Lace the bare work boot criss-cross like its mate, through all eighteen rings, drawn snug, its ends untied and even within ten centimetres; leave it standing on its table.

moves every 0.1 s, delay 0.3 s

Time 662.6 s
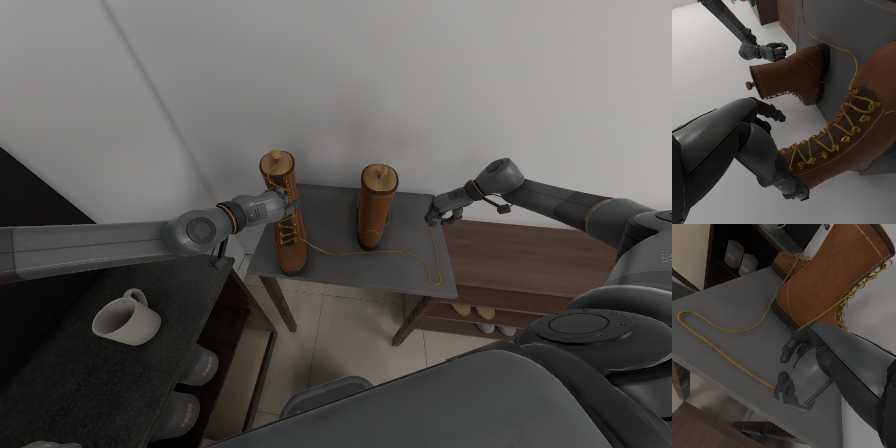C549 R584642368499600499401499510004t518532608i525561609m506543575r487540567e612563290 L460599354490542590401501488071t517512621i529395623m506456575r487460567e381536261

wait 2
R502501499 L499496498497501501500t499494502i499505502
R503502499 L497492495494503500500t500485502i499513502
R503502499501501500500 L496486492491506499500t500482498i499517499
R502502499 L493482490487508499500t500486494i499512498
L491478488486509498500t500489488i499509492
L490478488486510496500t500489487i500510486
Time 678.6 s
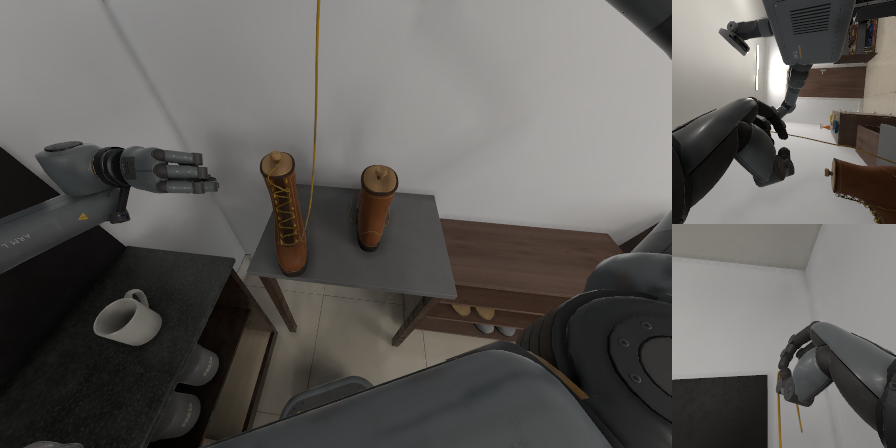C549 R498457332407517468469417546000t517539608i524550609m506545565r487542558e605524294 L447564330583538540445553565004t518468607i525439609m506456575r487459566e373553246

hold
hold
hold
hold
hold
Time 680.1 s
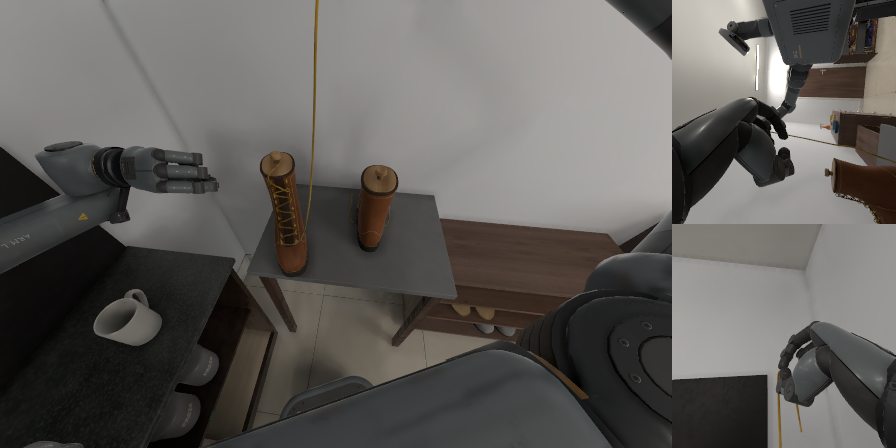C549 R498457332407517468469417546000t517539608i524550609m506545565r487542558e605524294 L447564330583538540445553565004t518468607i525439609m506456575r487459566e373553246

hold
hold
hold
R499508499
R499518498
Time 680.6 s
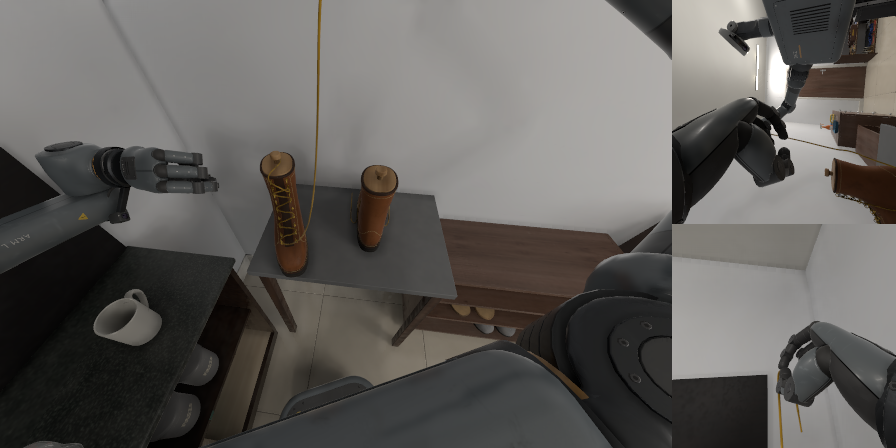C549 R498457332407517468469417546000t517539608i524550609m506545565r487542558e605524294 L447564330583538540445553565004t518468607i525439609m506456575r487459566e373553246

R500532497
R500543496
R499551496e515508478
R499553496e512501476
R499554499500499499500e509499480
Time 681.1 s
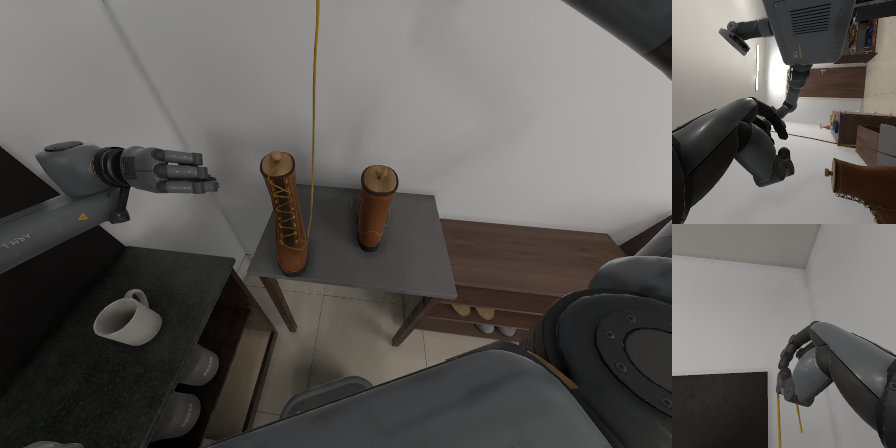C549 R497465331407517468469417546000t517539608i524550609m506545565r487542558e608527291 L447564330583538540445553565004t518468607i525439609m506456575r487459566e373553246

R500554504
R501554508
R502554510
R502553511
R502553511
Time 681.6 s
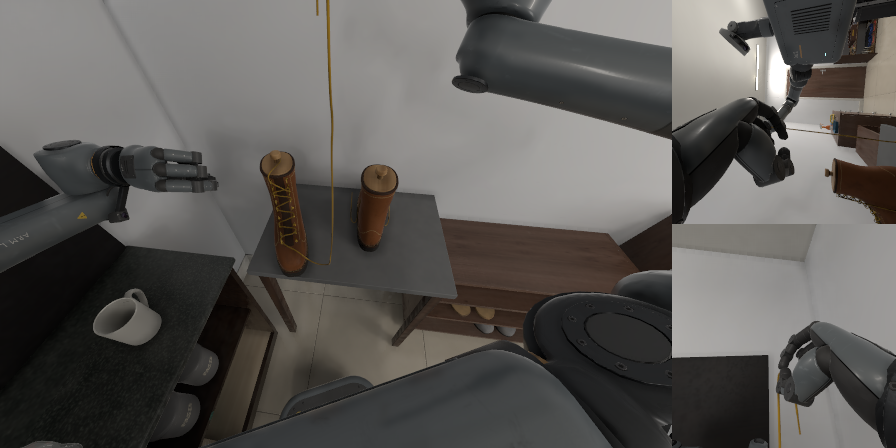C549 R497493331407516468469417547000t517539608i524550609m506545565r487542558e613528281 L447564330583538540445553565004t518468607i525439609m506456575r487459566e373553246

R502554511
R502553510500499499500
R498551509
R492548506
R481544501
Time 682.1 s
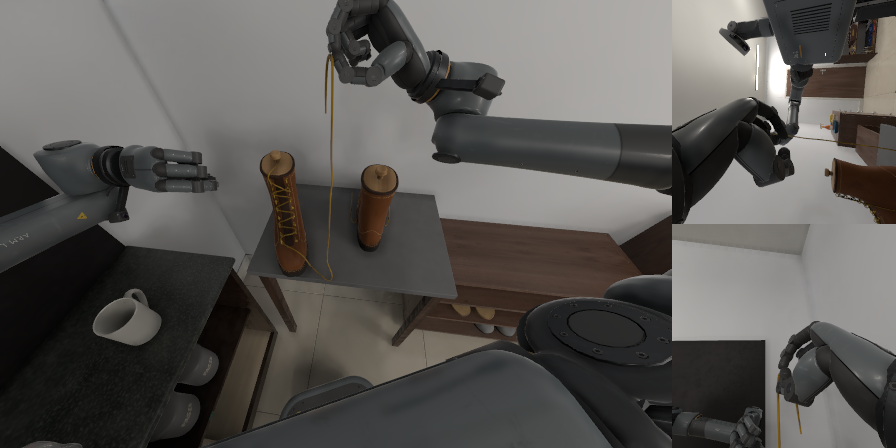C549 R498523337407516469470417547000t517539608i524550609m506545565r487542558e614534283 L447564330583538540445553565004t518468607i525439609m506456575r487459566e373553246

R470539496 L500500500
R463535492e485530525 L502502501
R461532490e482531523 L505505502
R462528490 L508507504
R466524490501500500500 L511509505
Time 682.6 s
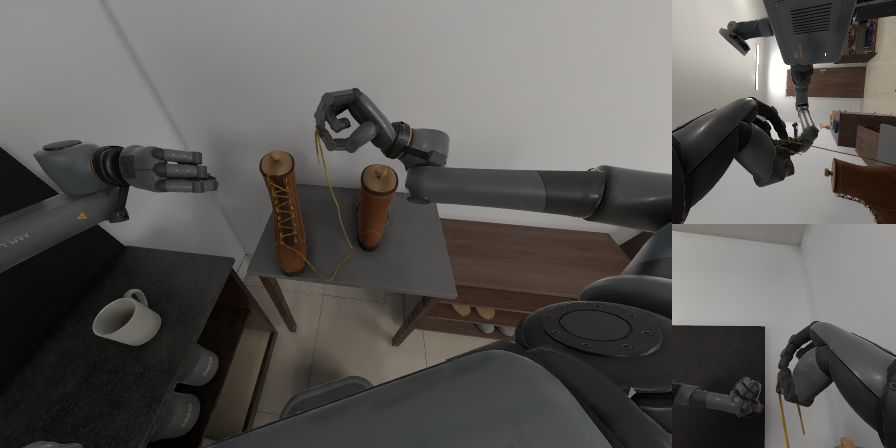C549 R491548339407517468469417547000t517539608i524550609m506545565r487542558e611550293 L447564330583538540445553565004t518468607i525439609m506456575r487459566e373553246

R471517491 L512510505
R475511493500500499500 L512510505
R478507494 L511509505
R482505494 L509508504
R488504496 L507505503
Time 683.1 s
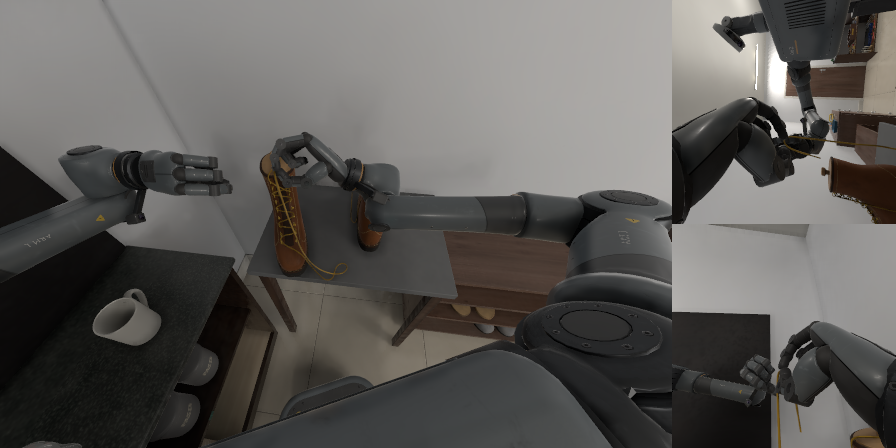C549 R471563334407517467469417546000t517539608i524550609m506545565r487542558e601566303 L452568332583538540445553565004t518468607i525439609m506456575r487459566e374556249

R493502498 L504503502
R497500499 L502501500501500500500
hold
L500500500
hold
